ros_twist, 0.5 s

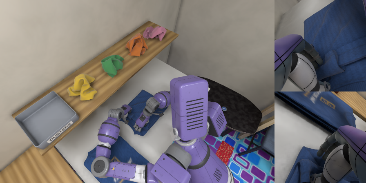R 368 15 814, -1 0 -100, 9 100 0, 41, tips 15 17 124, 21 74 125, 4 73 125, -12 72 122. L 514 15 814, 0 0 -100, -23 97 0, 40, tips 15 -19 124, 20 -76 124, 4 -73 125, -12 -76 121. Base. Camera 156 316 1826, 36 -42 -83, -76 -66 0

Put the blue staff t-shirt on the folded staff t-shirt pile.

right_twist: {linear: {x: 0.000, y: 0.021, z: 0.012}, angular: {x: 0.00, y: 0.00, z: 0.00}}
right_gripper: {position: 0.036}
right_thumb: {thumb_x: 0.000, thumb_y: 0.009, thumb_z: 0.000}
right_index: {index_x: 0.000, index_y: 0.000, index_z: 0.000}
right_middle: {middle_x: 0.000, middle_y: 0.000, middle_z: 0.000}
right_ring: {ring_x: 0.000, ring_y: 0.000, ring_z: 0.000}
left_twist: {linear: {x: 0.000, y: 0.019, z: 0.013}, angular: {x: 0.00, y: 0.00, z: 0.00}}
left_gripper: {position: 0.037}
left_thumb: {thumb_x: 0.000, thumb_y: 0.000, thumb_z: 0.000}
left_index: {index_x: 0.003, index_y: 0.012, index_z: 0.003}
left_middle: {middle_x: 0.000, middle_y: 0.000, middle_z: 0.000}
left_ring: {ring_x: 0.000, ring_y: 0.008, ring_z: 0.001}
cmd_vel: {linear: {x: 0.000, y: 0.000}, angular: {z: 0.000}}
